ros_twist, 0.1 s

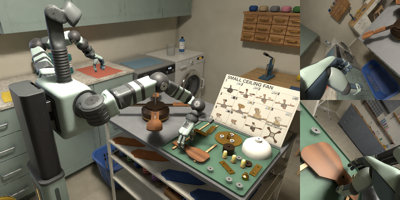R 453 -377 41, 0 -1 -100, -100 1 0, 58, tips 12 4 105, 20 75 105, 5 75 105, -8 34 55. L 426 331 283, 0 0 -100, -99 -17 0, 48, tips 13 -9 104, 17 -70 106, 4 -70 105, -10 -71 103. Base. Camera -314 -928 712, 62 66 -42, 72 -69 -1

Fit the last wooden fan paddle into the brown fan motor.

right_twist: {linear: {x: -0.007, y: -0.004, z: -0.049}, angular: {x: 0.00, y: 0.00, z: 0.00}}
right_gripper: {position: 0.058}
right_thumb: {thumb_x: 0.000, thumb_y: 0.000, thumb_z: 0.000}
right_index: {index_x: 0.000, index_y: 0.000, index_z: 0.000}
right_middle: {middle_x: 0.000, middle_y: 0.000, middle_z: 0.000}
right_ring: {ring_x: 0.000, ring_y: 0.000, ring_z: 0.000}
left_twist: {linear: {x: 0.000, y: 0.000, z: 0.000}, angular: {x: 0.00, y: 0.00, z: 0.00}}
left_gripper: {position: 0.048}
left_thumb: {thumb_x: 0.000, thumb_y: 0.000, thumb_z: 0.000}
left_index: {index_x: 0.000, index_y: 0.000, index_z: 0.000}
left_middle: {middle_x: 0.000, middle_y: 0.000, middle_z: 0.000}
left_ring: {ring_x: 0.000, ring_y: 0.000, ring_z: 0.000}
cmd_vel: {linear: {x: 0.000, y: 0.000}, angular: {z: 0.00}}
